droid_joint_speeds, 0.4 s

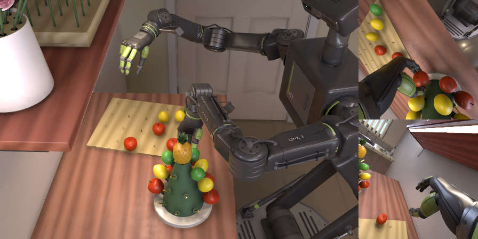R joints 67 46 -36 84 96 -58 -26, 612 -201 295, 38 43 -82, 53 63 57, 58, tips 15 10 124, 23 83 126, 6 83 126, -10 41 66, -22 39 59. L joints 90 12 -91 94 77 -92 -19, 455 31 93, 28 65 -71, 2 74 68, 40, tips 15 -18 124, 24 -73 125, 6 -73 125, -10 -42 56, -22 -42 51. Torso joints 406. Base. Camera 623 878 1015, -11 -74 -66, -99 17 -2

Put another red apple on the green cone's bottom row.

[0.00, 0.00, 0.00, 0.00, 0.00, 0.00, 0.00, 0.39, 0.000, 0.000, 0.000, 0.000, 0.000, 0.000, 0.000, 0.000, 0.000, 0.000, 0.000, 0.000, 0.000, 0.000, 0.000, -0.04, 0.04, -0.04, -0.01, -0.06, 0.04, -0.04, 0.73, 0.000, 0.000, 0.000, 0.000, 0.000, 0.000, 0.000, 0.000, 0.000, 0.000, 0.000, 0.000, 0.000, 0.000, 0.000, 0.000, 0.000, 0.000, 0.000]
